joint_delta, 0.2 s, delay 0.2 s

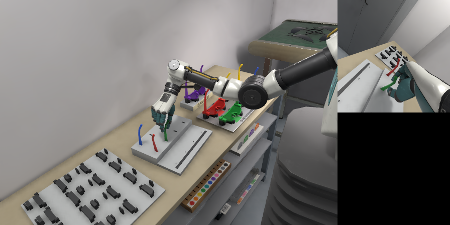R joints 46 -5 59 47 -96 -76, 574 -30 103, 0 24 -97, 3 97 24, 9, tips 15 30 124, 16 64 125, 6 44 74, -10 40 66, -22 39 60. Torso joints 433. Base. Camera 130 593 697, 46 -68 -56, -86 -51 -9

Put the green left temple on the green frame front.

R501500499500501500494t500504500i500496500m500500500l500500500 B500500500
